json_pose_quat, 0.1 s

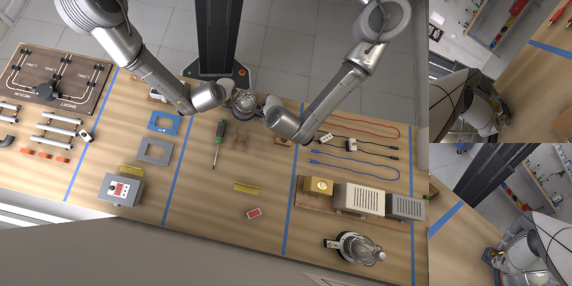R 466 13 892, 7 22 -97, -94 35 1, 4, tips 16 36 134, 17 65 136, 6 47 80, -11 43 71. L 517 166 866, -8 -23 -97, 95 -32 0, 11, tips 15 -31 133, 17 -68 135, 7 -49 68, -11 -46 60. Base. Camera 865 -52 1675, -27 2 -96, 2 100 2
{"right": {"position": [0.466, 0.013, 0.892], "rotation": [0.094, -0.564, 0.817, 0.070], "gripper": 0.004, "thumb": [0.016, 0.036, 0.134], "index": [0.017, 0.065, 0.136], "middle": [0.006, 0.047, 0.080], "ring": [-0.011, 0.043, 0.071]}, "left": {"position": [0.517, 0.166, 0.866], "rotation": [0.073, 0.806, 0.579, -0.100], "gripper": 0.011, "thumb": [0.015, -0.031, 0.133], "index": [0.017, -0.068, 0.135], "middle": [0.007, -0.049, 0.068], "ring": [-0.011, -0.046, 0.060]}, "base": [0.000, 0.000, 0.000]}

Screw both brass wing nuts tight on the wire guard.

{"right": {"position": [0.465, 0.013, 0.893], "rotation": [0.085, -0.425, 0.897, 0.089], "gripper": 0.001, "thumb": [0.016, 0.035, 0.134], "index": [0.017, 0.065, 0.135], "middle": [0.007, 0.047, 0.080], "ring": [-0.011, 0.043, 0.072]}, "left": {"position": [0.517, 0.167, 0.865], "rotation": [0.072, 0.806, 0.579, -0.100], "gripper": 0.000, "thumb": [0.020, -0.072, 0.114], "index": [0.025, -0.027, 0.113], "ring": [-0.011, -0.045, 0.061]}}
